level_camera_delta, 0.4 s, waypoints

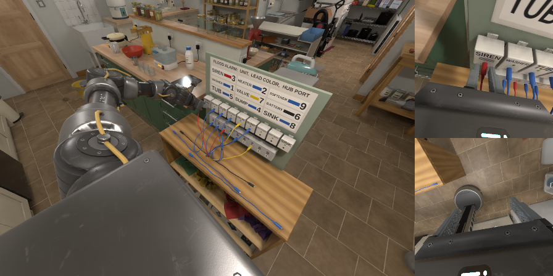R 510 303 -135, 0 100 0, 67 0 -74, 110. L -20 540 766, 53 64 56, 72 0 -69, 21. Base. Head 48 47. Camera 745, 0 73 68, 100 0 0

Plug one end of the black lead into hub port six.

R500500499 L463451445500503500498 B500500500 E499500
